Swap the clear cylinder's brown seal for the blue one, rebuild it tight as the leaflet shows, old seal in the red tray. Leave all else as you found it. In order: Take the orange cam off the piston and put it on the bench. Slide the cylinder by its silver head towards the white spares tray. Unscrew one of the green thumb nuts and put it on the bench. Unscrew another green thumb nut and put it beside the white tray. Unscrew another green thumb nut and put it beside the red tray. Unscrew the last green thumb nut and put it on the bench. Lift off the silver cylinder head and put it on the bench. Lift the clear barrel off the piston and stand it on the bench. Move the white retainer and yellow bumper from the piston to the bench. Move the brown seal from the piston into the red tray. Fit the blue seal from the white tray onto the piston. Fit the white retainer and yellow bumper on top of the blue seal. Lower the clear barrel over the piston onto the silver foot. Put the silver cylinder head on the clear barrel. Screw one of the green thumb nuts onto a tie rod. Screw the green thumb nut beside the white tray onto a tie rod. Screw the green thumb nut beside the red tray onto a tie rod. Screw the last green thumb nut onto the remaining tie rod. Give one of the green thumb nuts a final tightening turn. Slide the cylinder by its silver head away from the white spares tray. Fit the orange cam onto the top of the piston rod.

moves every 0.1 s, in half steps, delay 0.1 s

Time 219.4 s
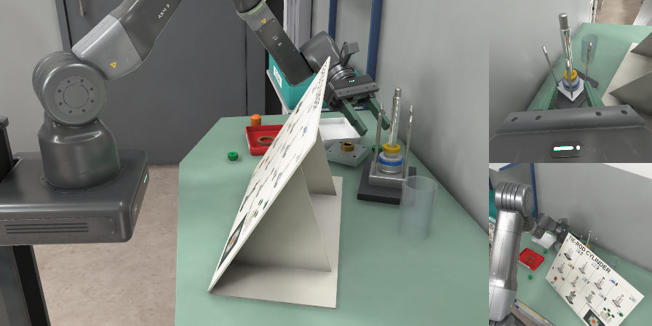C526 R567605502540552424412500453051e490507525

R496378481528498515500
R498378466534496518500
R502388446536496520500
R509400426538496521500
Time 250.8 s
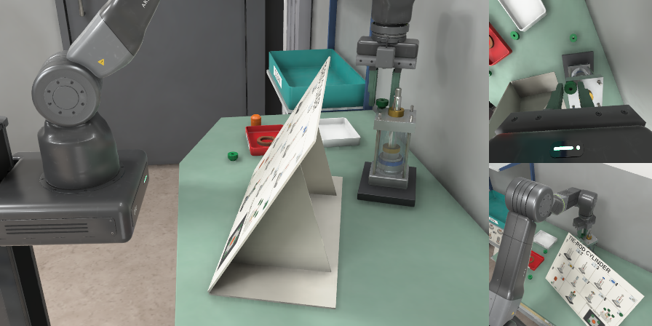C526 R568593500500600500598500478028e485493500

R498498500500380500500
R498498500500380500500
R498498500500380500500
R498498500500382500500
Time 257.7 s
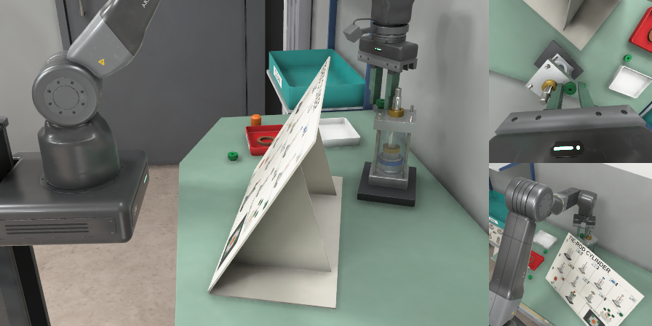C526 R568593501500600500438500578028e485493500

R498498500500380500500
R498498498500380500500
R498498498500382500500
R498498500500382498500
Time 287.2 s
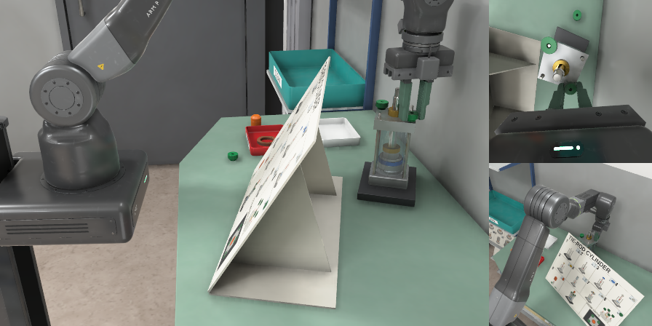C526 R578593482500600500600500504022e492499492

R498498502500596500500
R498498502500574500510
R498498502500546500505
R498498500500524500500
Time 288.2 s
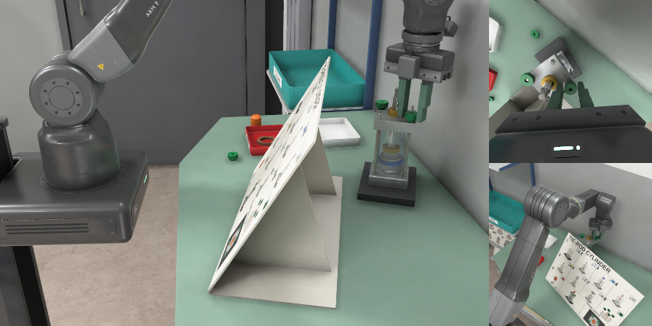C526 R578593482500600500571500429027e492499492

R498500500500450500500
R496500500500400500500
R496500500500382500500
R498498500500382500500
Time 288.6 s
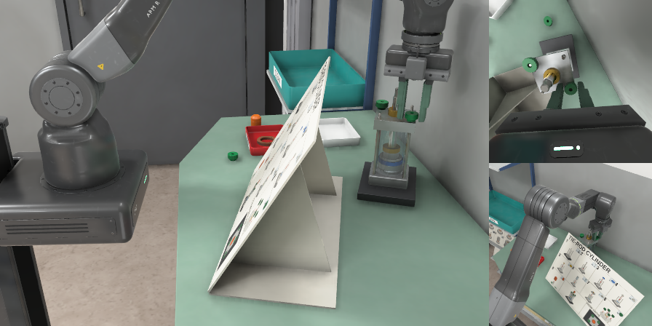C526 R577593482500600500595500470027e492499492

R498498500500380500500
R498498500500380500500
R498498500500380500500
R498498500500380500500
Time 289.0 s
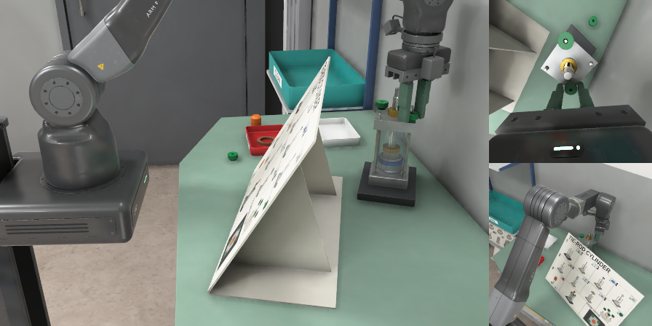C526 R577593482500600500583500555027e492499492

R498498500500382500500
R498498500500382500500
R498498500500380500500
R498498500500380500500
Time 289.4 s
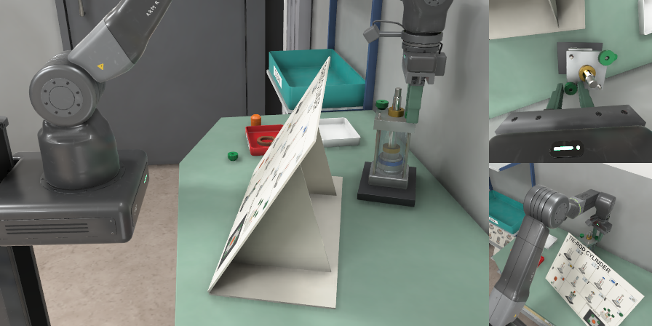C526 R577593482500600500509500600027e492499492

R498500500500380500500
R498500500500380500500
R498498500500382500500
R498498502500382500500
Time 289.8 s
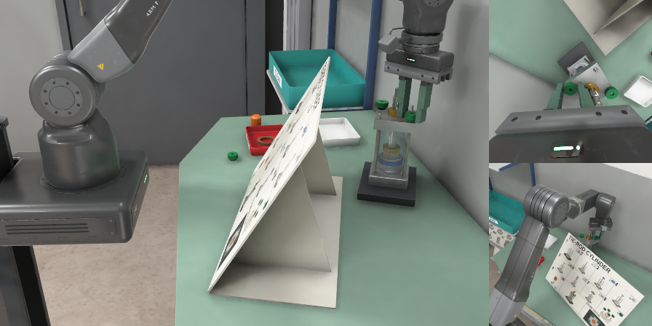C526 R577593482500600500427500569027e492499492

R498498502500380500500
R498498500500380500500
R498498500500380498500
R498498500500380498500
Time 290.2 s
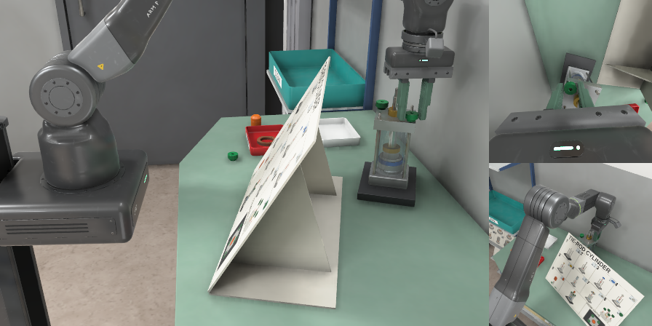C526 R578593482500600500401500486027e492499492

R498498500500382500500
R498498500500386500500
R498500500500404500500
R498498500500426500472
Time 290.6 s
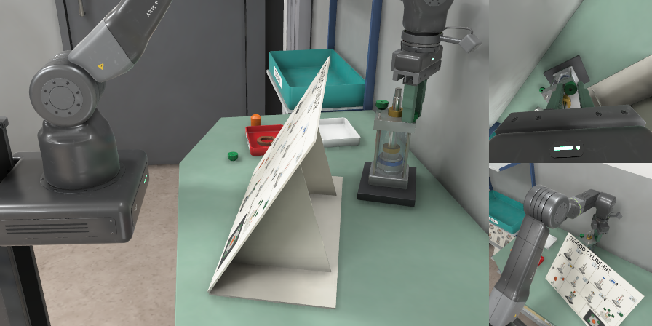C526 R578593482500600500446500416027e492499492

R498498500500454500500
R498498500500486498500
R498500500500540498500
R498500500500592500500
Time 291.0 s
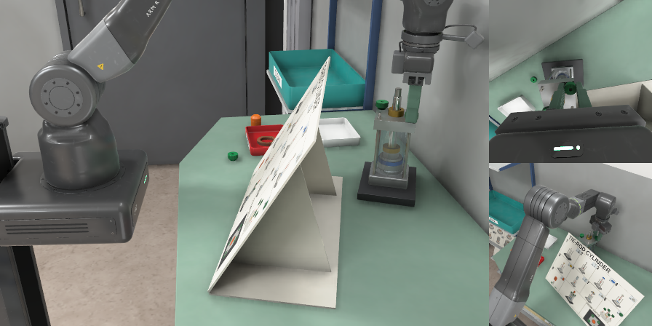C526 R578593482500600500467500406021e492499492

R498500500500616500500
R498500500500620500500
R498500500500620500500
R498500500500620500500
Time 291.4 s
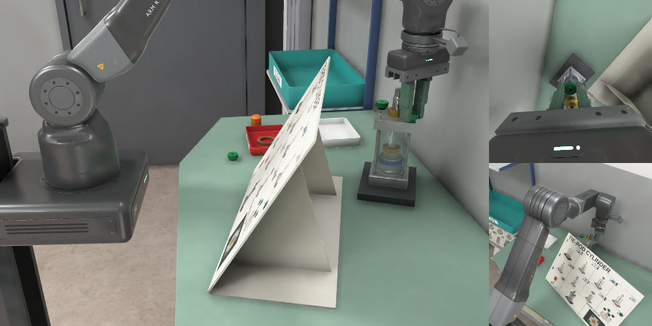C526 R578593482500600500407500463021e492499492

R498500500500618500500
R496500500500618500500
R496500500500620500500
R496500500500620500500
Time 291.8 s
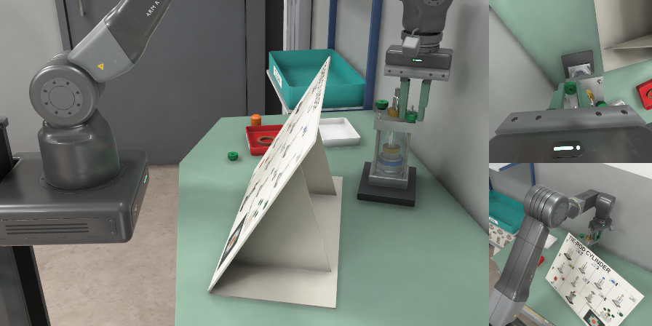C526 R578593482500600500413500549021e492499492

R496500500500620500500
R496500500500620500500
R496500500500620500500
R496500500500620500500
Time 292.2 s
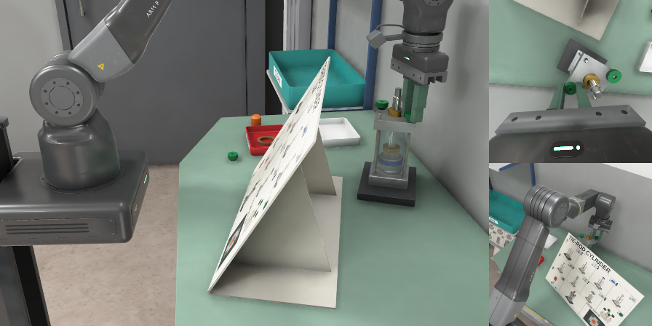C526 R578593482500600499484500599021e492499492

R496500500500618500500
R496500500500618500500
R496500500500620500500
R496500500500620500500
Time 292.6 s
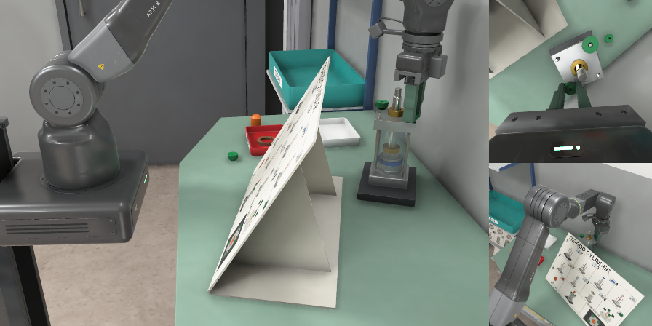C526 R578593482500600500567500574021e492499492

R496500500500620500500
R496500500500620500500
R496500500500620500500
R496500500500616500500
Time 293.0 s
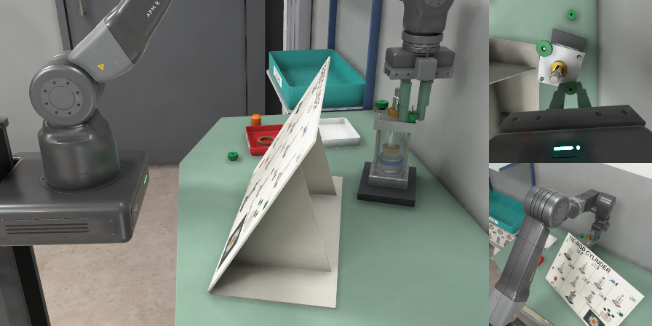C526 R578593482500600500600500494021e492499492

R496500500500596500500
R496500500500572500510
R496500500500546500507
R498498500500516500500
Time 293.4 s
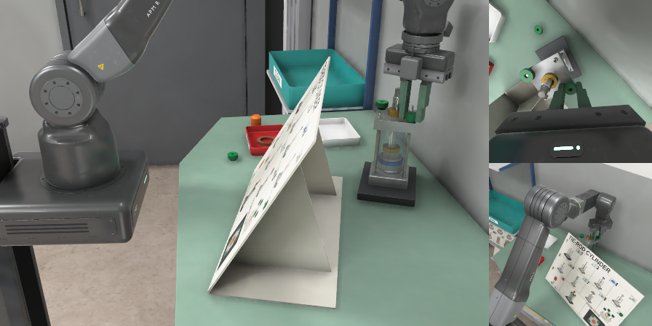C526 R578593482500600500576500434021e492499492

R496498500500460500500
R496498500500408500500
R498498500500384500500
R500500500500380500500
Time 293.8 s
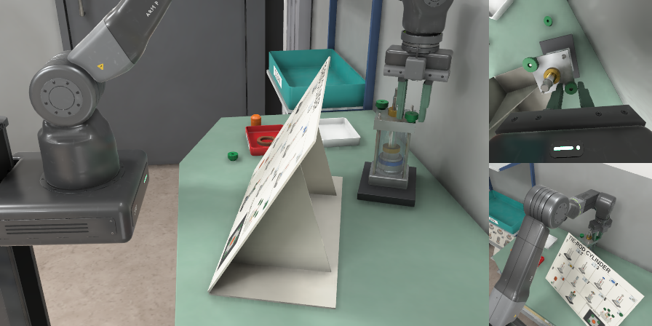C526 R577593482500600500595500469028e492499492

R498500502500380500500
R498498502500380500500
R498498500500380500500
R498498500500380500500
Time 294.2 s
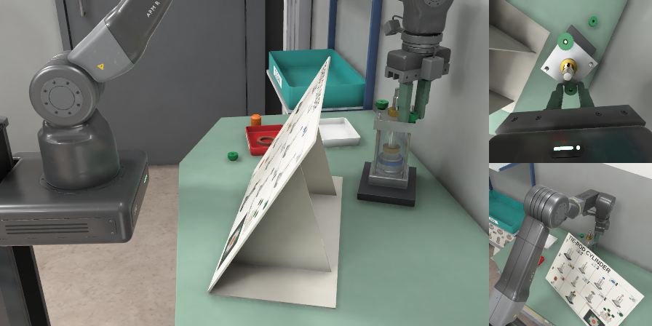C526 R577593482500600500583500556028e492499492

R498498500500382500500
R498498500500382500500
R498498500500380500500
R498498500500380500500
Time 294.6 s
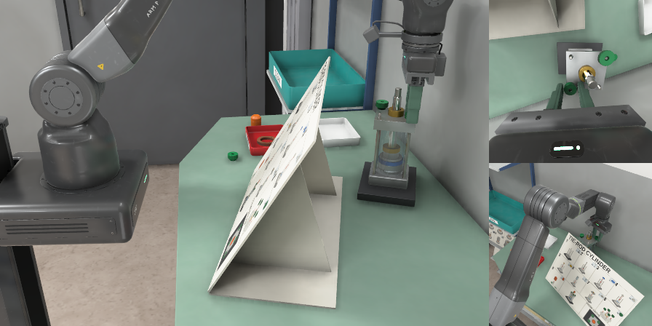C526 R577593482500600500509500600028e492499492

R498498500500380500500
R498500500500380500500
R498500500500382500500
R498498500500382500500
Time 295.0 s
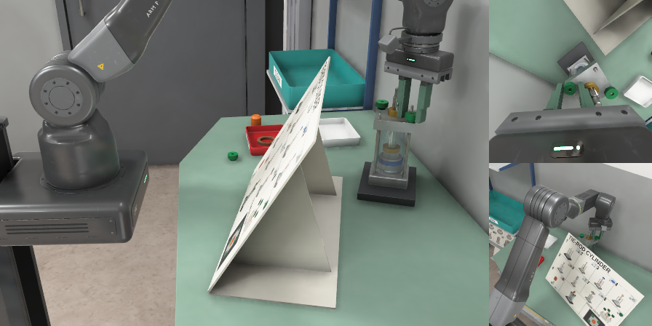C526 R577594482500600500427500569028e492499492

R498498500500380500500
R498498500500380500500
R498498500500380500500
R498498500500380498500
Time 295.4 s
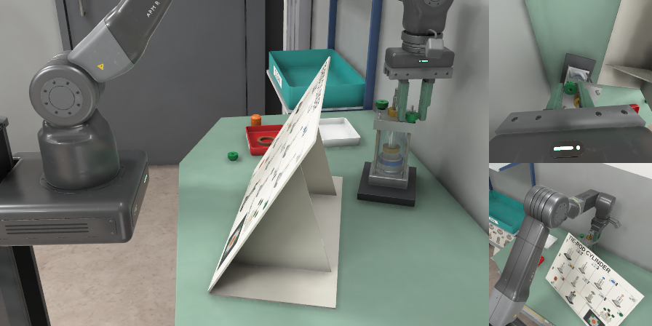C526 R577593482500600500401500486028e492499492

R498498500500382498500
R498498500500386500500
R498498500500404500500
R498500500500426500472
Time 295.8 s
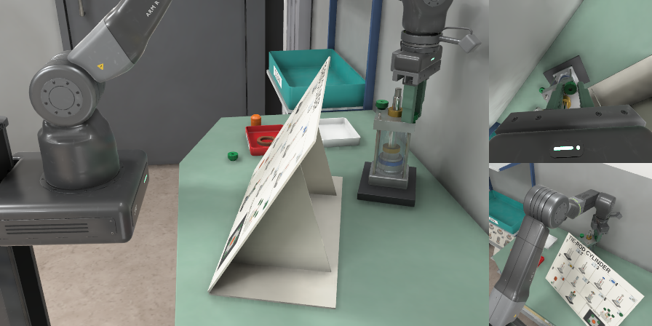C526 R578593482500600500446500416028e492499492

R498498500500454500500
R498498500500478500500
R498498500500492500500
hold
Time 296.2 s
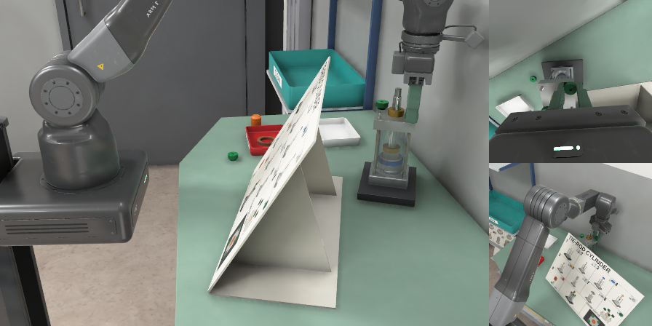C526 R578593482500600500473500404023e492499492

hold
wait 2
R498500500500550500500
R498500500500600500500
R498500500500618500500
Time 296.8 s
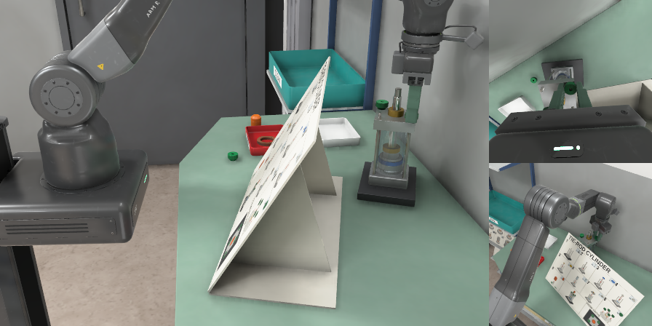C526 R578593482500600500460500408022e492499492

R498500500500618500500
R498500500500618500500
R498500500500620500500
R498500500500620500500
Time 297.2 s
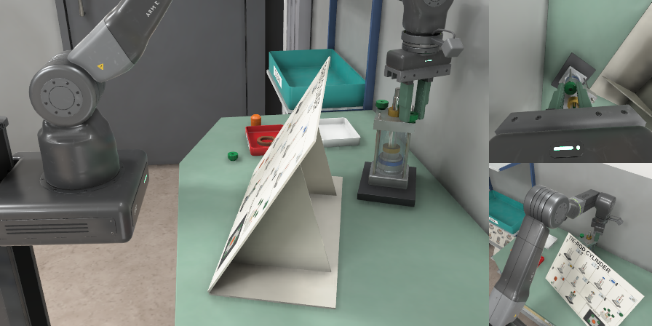C526 R578593482500600500404500473022e492499492

R498500500500620500500
R498500500500620500500
R498500500500618500500
R498500500500618500500
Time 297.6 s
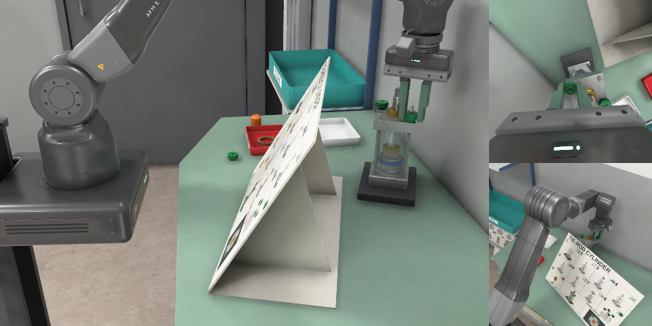C526 R578593482500600500419500559022e492499492

R498500500500620500500
R498500500500620500500
R498500500500620500500
R496500500500620500500
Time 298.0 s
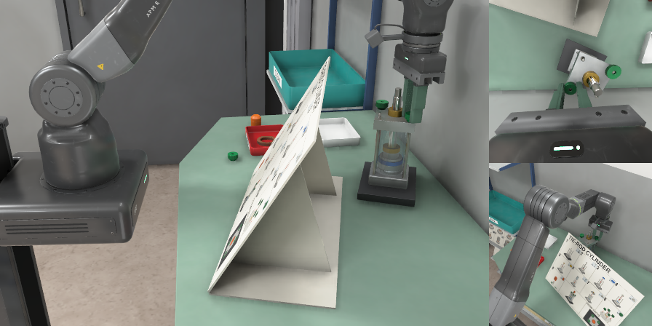C526 R578594482500600500495500600022e492499492

R496500500500620500500
R496500500500620500500
R498500500500618500500
R498500500500618500500
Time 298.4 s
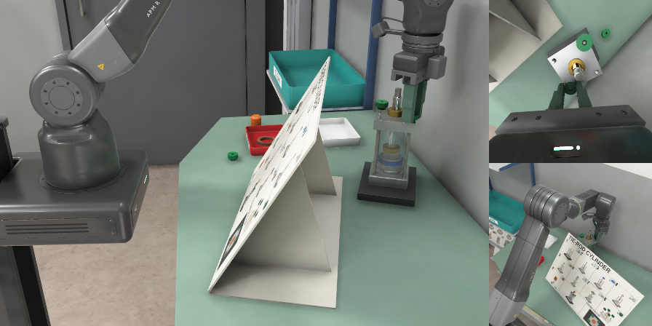C526 R578594482500600500575500566022e492499492

R498500500500620500500
R498500500500620500500
R498500500500616500500
R498500500500596500500
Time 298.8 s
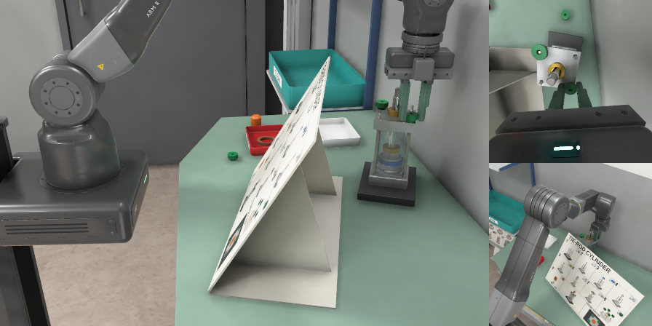C526 R578594482500600500598500483022e492499492

R498500500500572500510
R498500500500546500505
R498500500500516500500
R498498500500460500500
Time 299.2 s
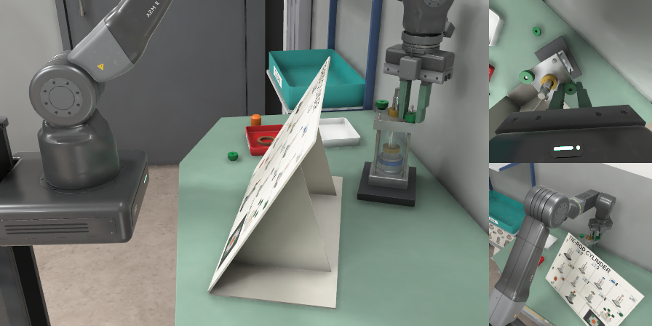C526 R578594482500600500574500433022e492499492

R498498500500408500500
R498498500500384500500
R496498500500380500500
R496498500500380500500
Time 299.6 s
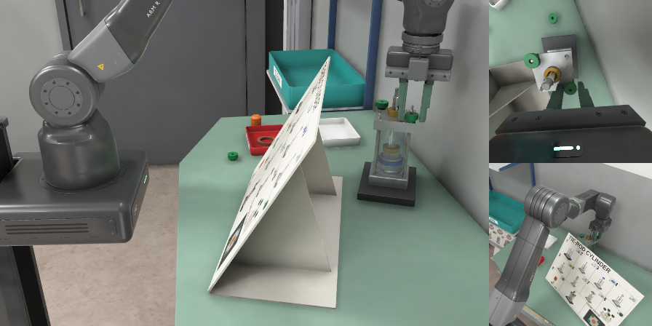C526 R578594482500600500598500480027e492499492

R498498500500380500500
R498498502500382500500
R498500502500382500500
R498498500500380500500
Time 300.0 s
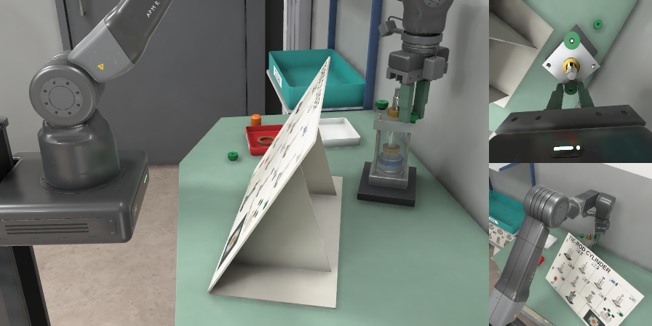C526 R577594482500600500577500564027e492499492

R498498498500380500500
R498498500500380500500
R498498500500380500500
R498498500500382500500
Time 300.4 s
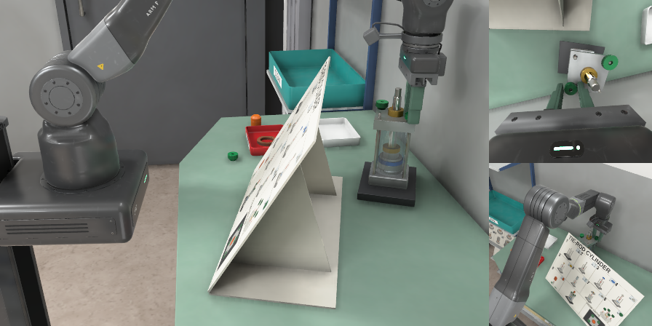C526 R577594482500600500497500600027e492499492

R498500500500382500500
R498500500500380500500
R498498500500380500500
R498498500500380500500
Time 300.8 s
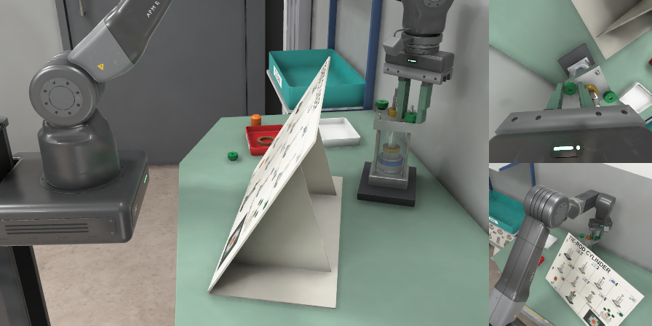C526 R577594482500600500420500560027e492499492

R498498500500380498500
R498498500500382498500
R498498500500382500500
R498498500500380500500
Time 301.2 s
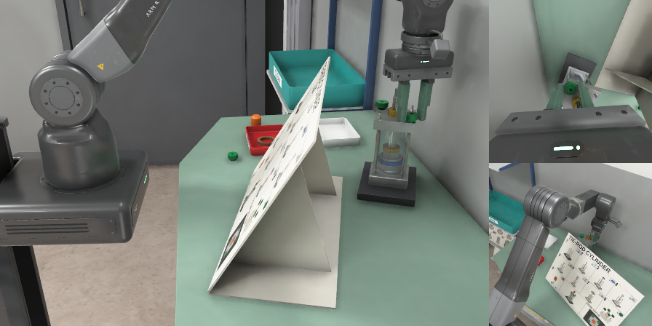C526 R577594482500600500403500475027e492499492

R498500500500384500500
R498498500500404498500
R498498502500428498472
R498498500500454500500
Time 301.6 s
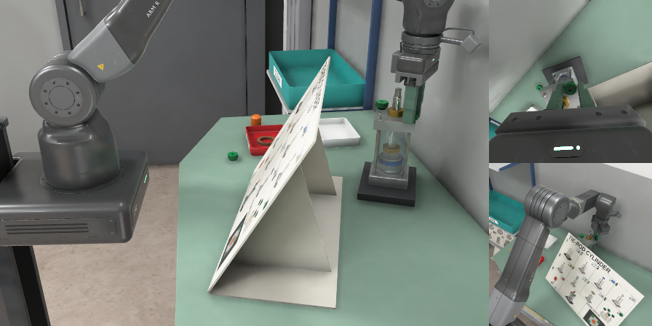C526 R578594482500600500453500412027e492499492

R498498500500484500500
R498498500500540500500
R498500500500592500500
R498500500500616500500
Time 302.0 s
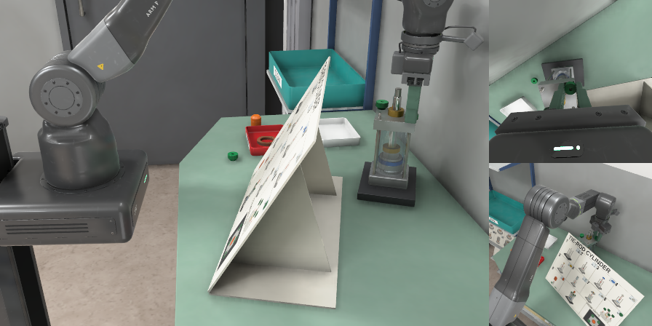C526 R577594482500600500460500409021e492499492

R498500500500620500500
R498500500500620500500
R498500500500620500500
R498500500500620500500
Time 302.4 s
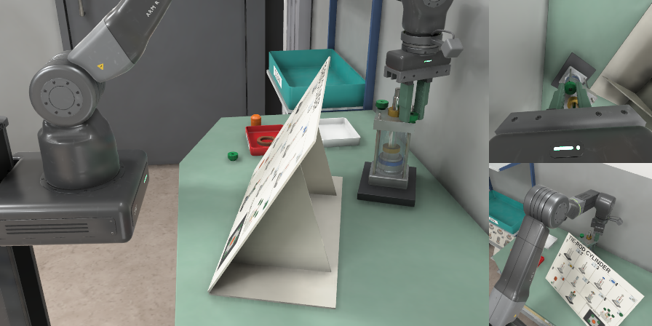C526 R578594482500600500404500473021e492499492

R498500500500620500500
R498500500500620500500
R496500500500620500500
R496500500500618500500
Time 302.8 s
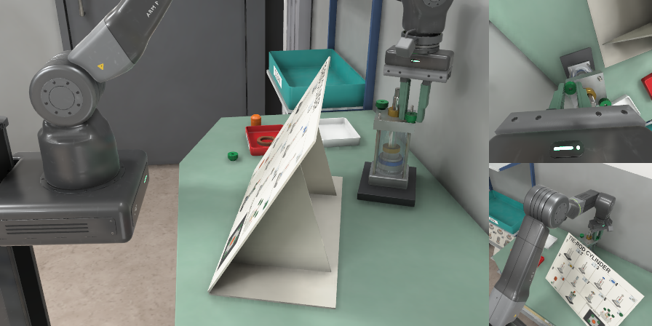C526 R578594482500600500419500559021e492499492

R496500500500618500500
R496500500500620500500
R496498500500620500500
R496498500500620500500
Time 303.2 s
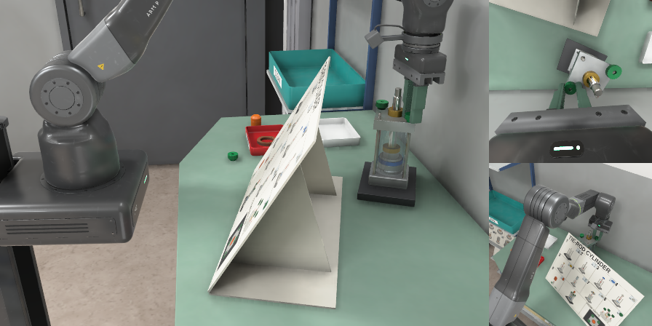C526 R578594482500600499495501600021e492499492

R496500500500620500500
R496500500502620500500
R496500502502620500500
R496500502500618500500
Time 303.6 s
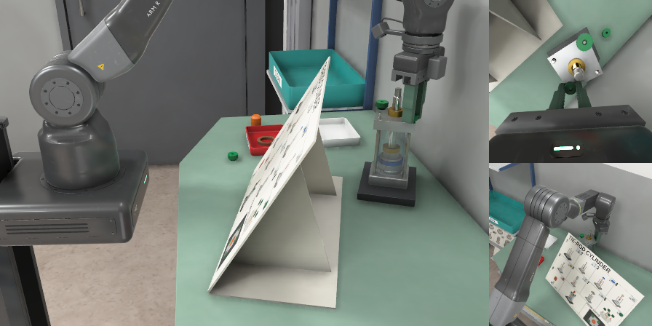C526 R578594482500600500575500566021e492499492

R496498502500618500500
R498498502500620500500
R498498502500616500500
R498500502500596500500
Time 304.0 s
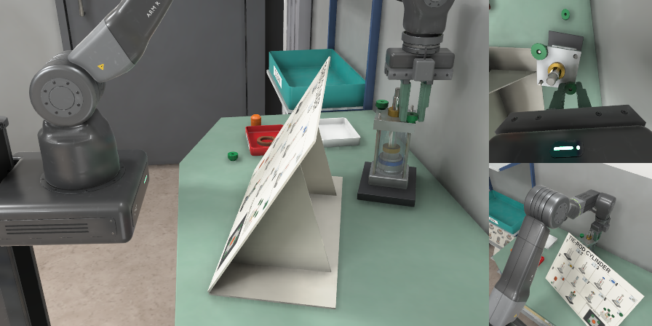C526 R578594482500600500598500483021e492499492

R498500502500574500510
R498500502500546500507
R498500502500524500500
R498498500500510500500
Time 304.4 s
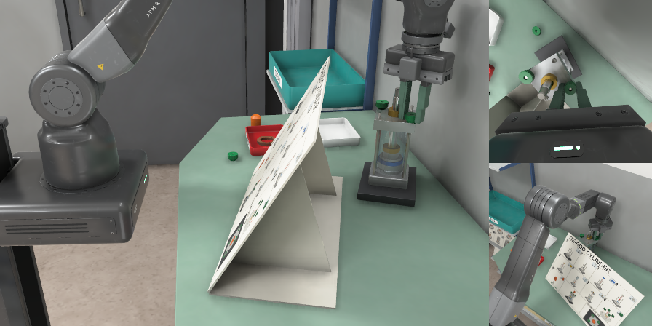C526 R577594482500600500574500433027e493499492

hold
R498498500
hold
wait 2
R498498500500450500500
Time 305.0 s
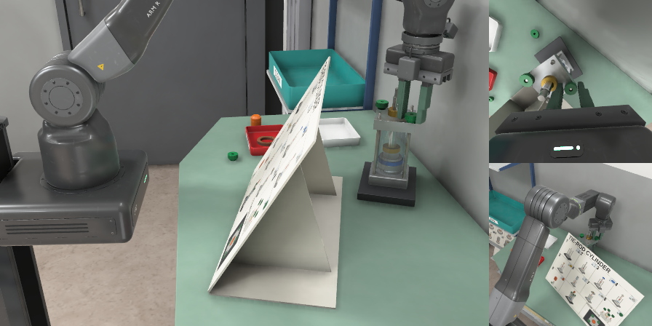C526 R577594482499600500571501430028e493499492

R498498500500400500500
R498498500500382500500
R498498500500382500500
R498500500500380500500
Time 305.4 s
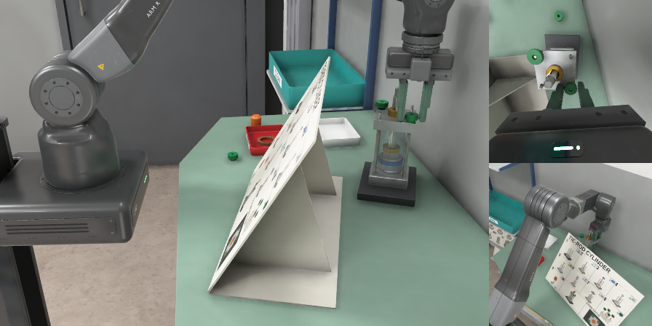C526 R577594482499600500600501492028e493499492

R498500500502380500500
R498498500502380500500
R498498500500382500500
R498498500500382500500
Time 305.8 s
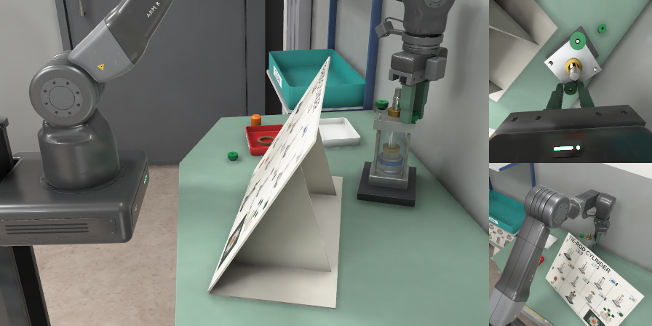C526 R578594482499600500569500573028e493499492

R498498500500388500472
R498498500500428500500
R498498500500482500500
R498498500500546500500
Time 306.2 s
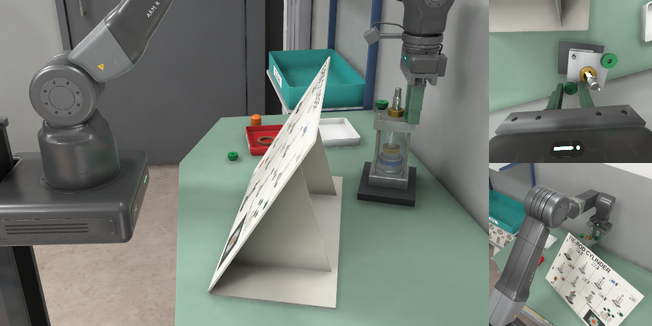C526 R578594482499600500511500599028e493499492

R498500500500594500500
R498500500500614498500
R498498500500618498500
R496498500500620500500
